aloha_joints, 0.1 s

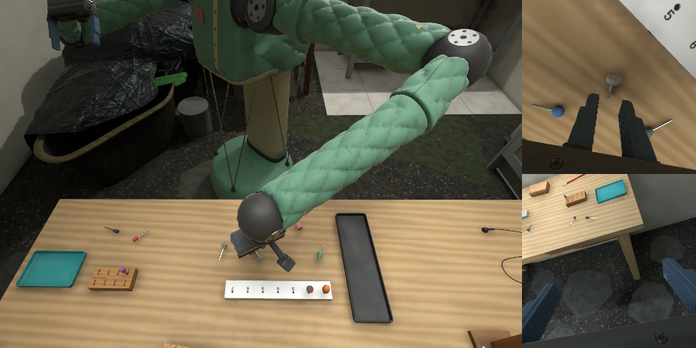R joints 64 37 -42 139 -112 88 43, 583 -24 1128, 47 57 -67, 71 -70 -10, 110. L joints 22 96 -36 106 102 -75 -97, 558 673 839, -6 -19 -98, 96 -29 0, 23. Torso joints 594. Camera 740 901 1473, -43 -47 -77, -72 69 -2
[0.375, 1.668, -0.634, 1.852, 1.788, -1.313, -1.691, 0.21, 1.112, 0.647, -0.729, 2.423, -1.962, 1.540, 0.749, 1.00, 0.594]

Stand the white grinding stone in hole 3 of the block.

[0.372, 1.662, -0.636, 1.849, 1.782, -1.309, -1.691, 0.21, 1.113, 0.647, -0.729, 2.423, -1.962, 1.540, 0.749, 1.00, 0.594]
